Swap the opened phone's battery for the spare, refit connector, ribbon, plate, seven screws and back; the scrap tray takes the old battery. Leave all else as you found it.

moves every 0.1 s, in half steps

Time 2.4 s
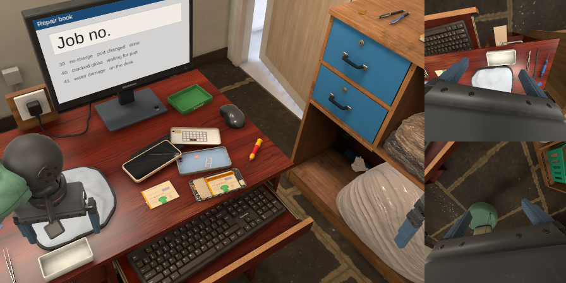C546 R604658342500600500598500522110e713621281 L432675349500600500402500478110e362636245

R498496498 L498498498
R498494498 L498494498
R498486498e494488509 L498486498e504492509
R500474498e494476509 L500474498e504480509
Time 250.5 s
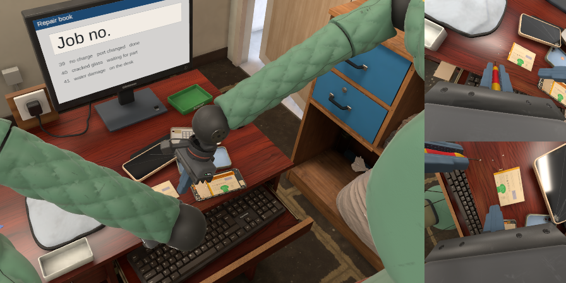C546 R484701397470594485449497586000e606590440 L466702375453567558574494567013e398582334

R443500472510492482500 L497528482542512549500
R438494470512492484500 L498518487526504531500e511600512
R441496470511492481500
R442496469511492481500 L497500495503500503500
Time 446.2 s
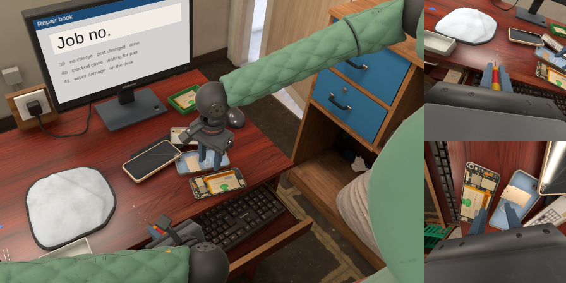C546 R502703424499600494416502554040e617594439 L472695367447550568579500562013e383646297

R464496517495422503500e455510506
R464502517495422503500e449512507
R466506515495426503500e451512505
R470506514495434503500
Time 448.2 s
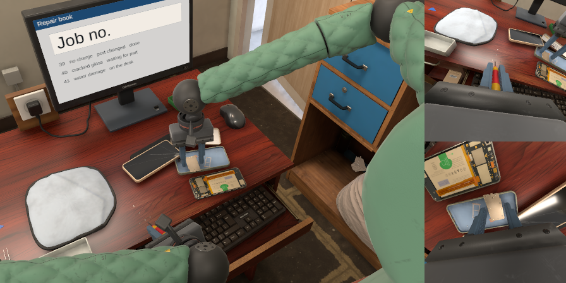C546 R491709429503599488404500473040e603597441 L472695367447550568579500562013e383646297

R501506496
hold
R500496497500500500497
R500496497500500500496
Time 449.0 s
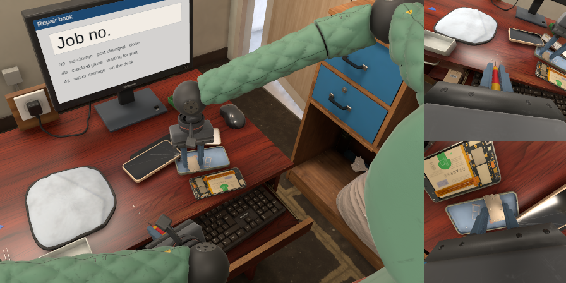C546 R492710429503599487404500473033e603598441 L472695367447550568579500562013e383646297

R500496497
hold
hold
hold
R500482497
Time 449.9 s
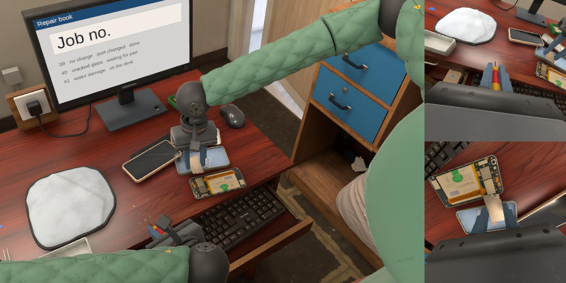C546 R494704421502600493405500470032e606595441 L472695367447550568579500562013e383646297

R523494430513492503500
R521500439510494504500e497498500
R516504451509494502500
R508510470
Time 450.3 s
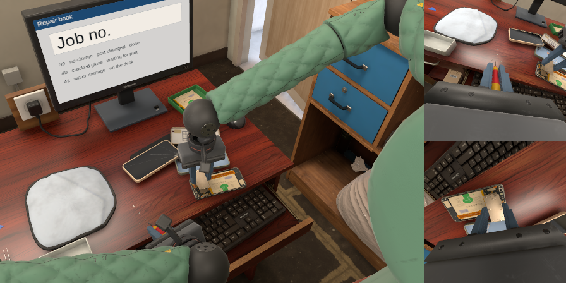C546 R498704411500600500406500466032e607593440 L472695367447550568579500562013e383646297

R503518487
R500512497
R501504498
hold
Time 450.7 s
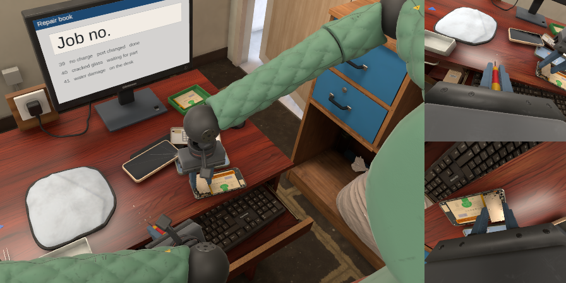C546 R498707409500600500406500466032e606595441 L472695367447550568579500562013e383646297

hold
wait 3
R501500498500502500500
R503502497
R503504497500502500500
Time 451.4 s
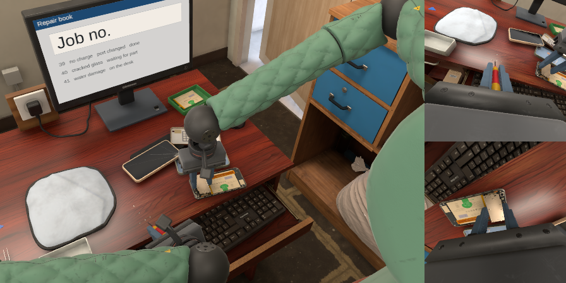C546 R498708409500600500406500466032e606596440 L472695367447550568579500562013e383646297

R501504498
R501504498
R500502497
R500500497
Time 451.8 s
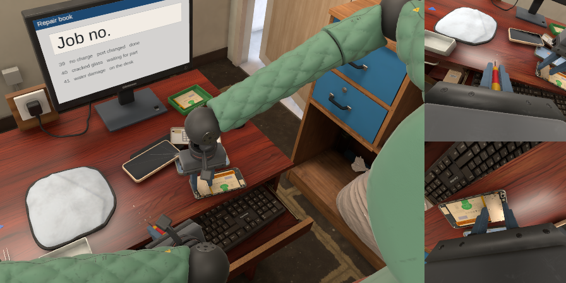C546 R498709409500600500406500467032e606596440 L472695367447550568579500562013e383646297

hold
hold
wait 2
R501496498500500500505
hold
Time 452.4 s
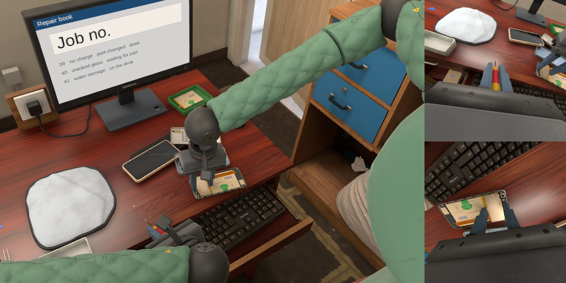C546 R499709409500600500406500467035e606597440 L472695367447550568579500562013e383646297

hold
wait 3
R500494497
R500492497500500500472
R500492497
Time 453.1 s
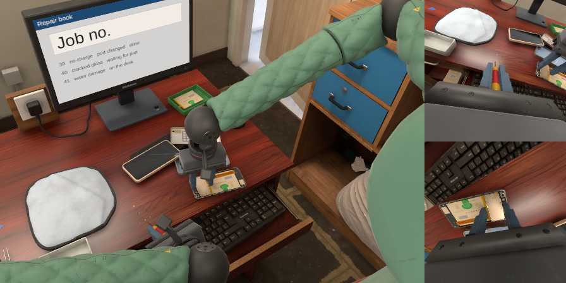C546 R499708409500600499406500467028e607596440 L472695367447550568579500562013e383646297

hold
hold
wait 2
R501502498
R501506498
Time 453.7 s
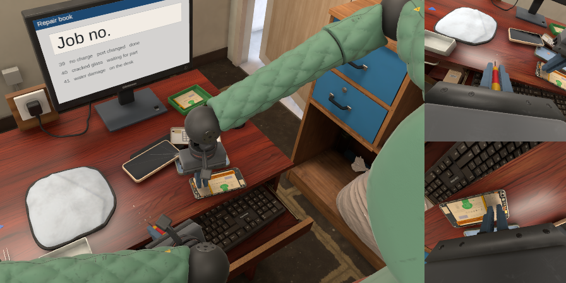C546 R499708409500600499406500467007e607596440 L472695367447550568579500562013e383646297

R500508497
R498504499
hold
hold
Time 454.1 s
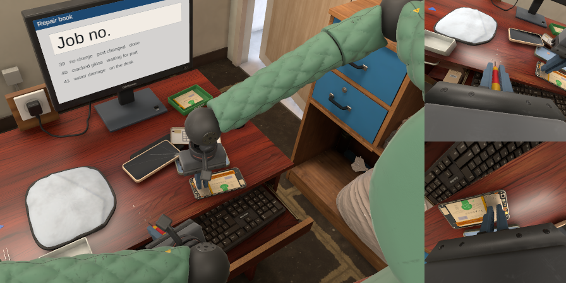C546 R499709409500600500406500467007e606597440 L472695367447550568579500562013e383646297

hold
hold
R501482498499504502506 L500494500502500501500
R506464500495512503500 L502492501503500503500
R516464500485532508500e546500495 L503498508506500505500
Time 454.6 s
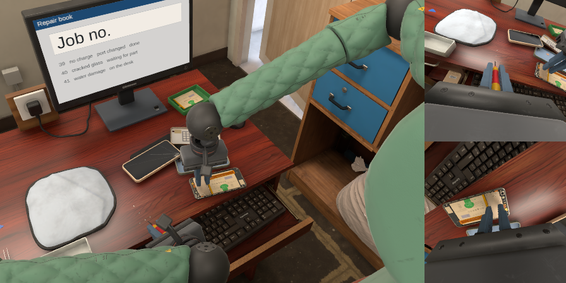C546 R499705409498600496404498473013e609596440 L472694368446548569579500562013e383646297

R526476501477550512500e573512492 L504510514508500507500
R528486501473558513500e583530487 L506524521508500507500
R529490504470562514500e588532484 L506532524509500505500
R527492505468562515500e586532479 L506540524509500505500
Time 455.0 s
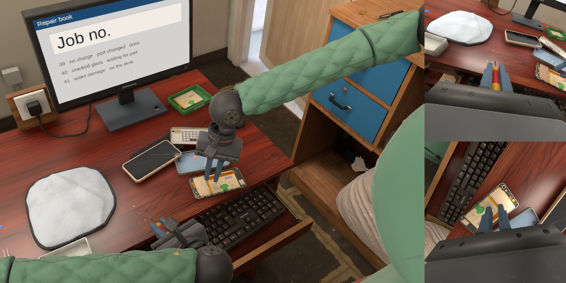C546 R505703410484597480402487517013e627599438 L473700373444542571578500562013e386648301

R524490505471560515500e583530477 L503540518506500505500
R524486505471560515500e583524474 L501530511505500504500
R524490505471560515500e580524471 L500522503505500504500
R523488507471560515500e577524469
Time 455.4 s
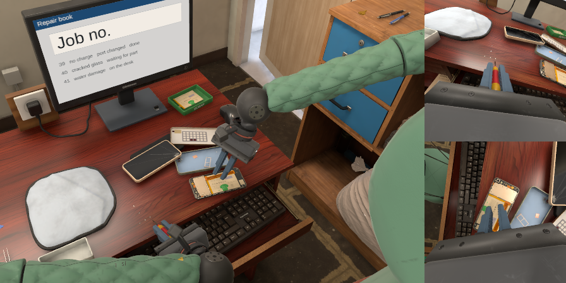C546 R510701412465590472418485556013e646604432 L473706375443538573578500562013e389652303

R525488508470560514500e573520468 L500500497
R525490508468560515500e568518467
R523490510471558515500
R514502502477550512500
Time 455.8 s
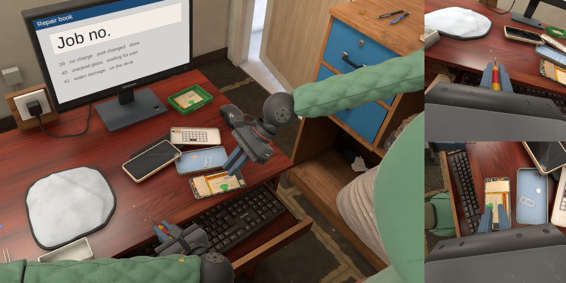C546 R516699415442578475455496589013e662607424 L474707375442537573578500562013e389652303

R502516491482536508500
R489528482490518505500
R484528481499506502500
R488516487
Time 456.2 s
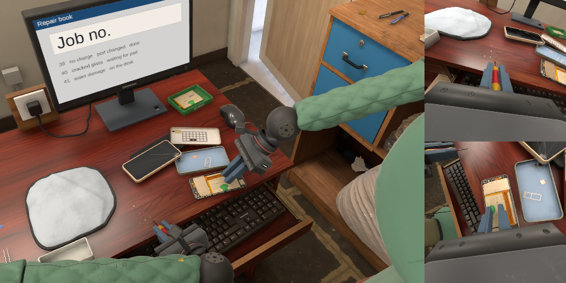C546 R514705412437574478467500594013e663610423 L473707375442537573578500562013e389652302

hold
R500498497500500500500
hold
hold
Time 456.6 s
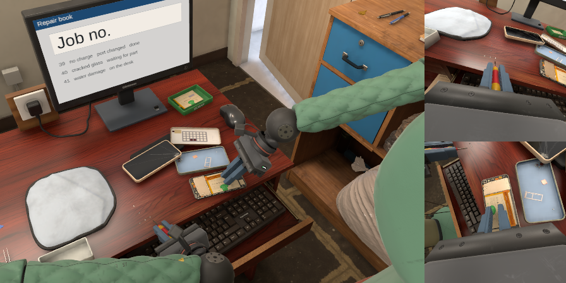C546 R514705412437574478467500594013e663611423 L474707375442537573578500562013e389652303

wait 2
L499500502
L497504503
hold
L498500499
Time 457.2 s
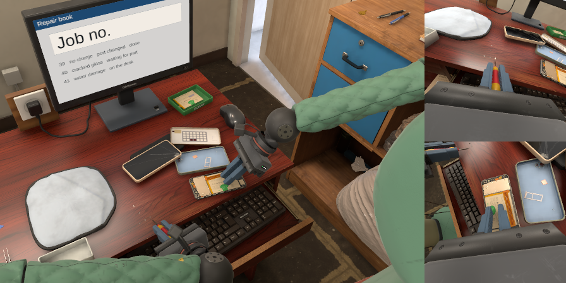C546 R514705412437574478467500594013e662611423 L473707376442537573578500562013e389652303

hold
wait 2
L496498502
L492496506
L493494505
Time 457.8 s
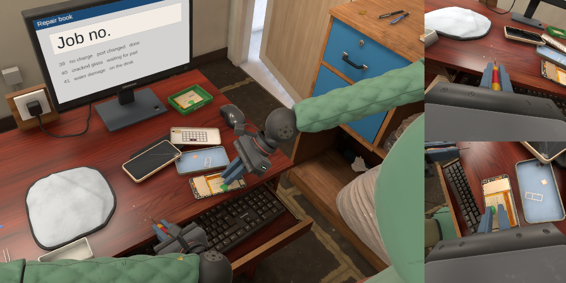C546 R514706412437574478467500594013e662611423 L472707377442537573578500562013e389652302

hold
hold
L500498497
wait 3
L498498499
hold
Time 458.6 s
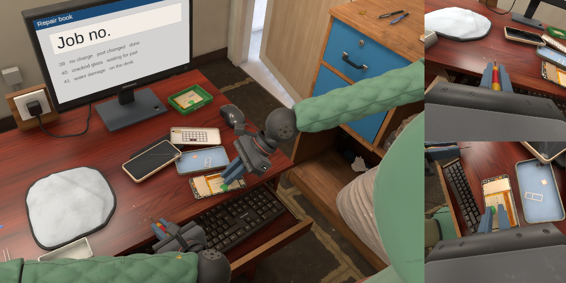C546 R514705412437574478467500594013e663611423 L472707377442537573578500562013e389652302

hold
L498496499
L497498500
hold
L500498500
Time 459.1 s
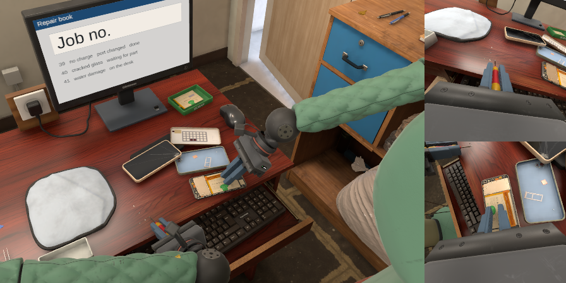C546 R514705412437574478467500594013e663611423 L472707377442537573578500562013e388651302

hold
hold
hold
hold
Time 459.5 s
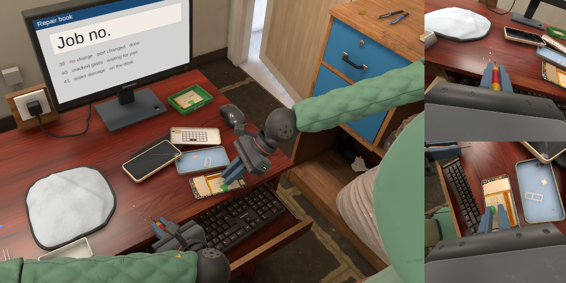C546 R514705412437574478467500594013e663611423 L472707378442537573578500562013e388651302

hold
L498490499
L498484499
L500488497
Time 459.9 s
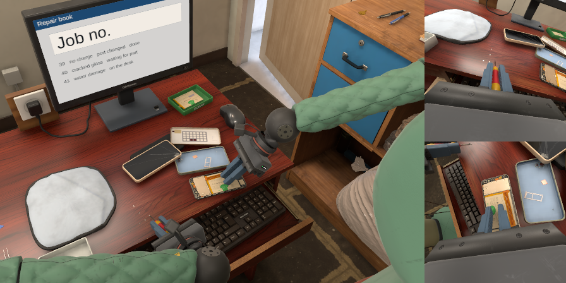C546 R514705412437574478467500594013e663611423 L472706378442537573578500562013e388651302

hold
hold
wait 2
L500486503487498481500
L499474510473494464500
